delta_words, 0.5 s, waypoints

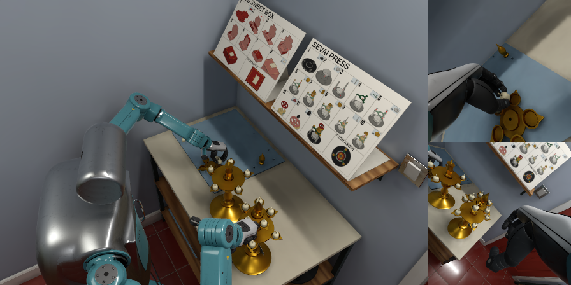R 71 929 515, 0 100 0, 77 0 64, 31, tips 16 15 107, 16 78 107, 6 43 74. L 17 1283 1159, 4 100 1, -88 4 -47, 14, tips 15 -32 124, 24 -62 126, 6 -61 125. Base. Camera 1347, 0 71 71, 100 1 0

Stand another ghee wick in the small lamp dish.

R right 0 close 1t500500500i500500500m500500500 L right 4 down 12 near 6 tipaway 0 close 14t500494499i499505498m500503499 B500500500
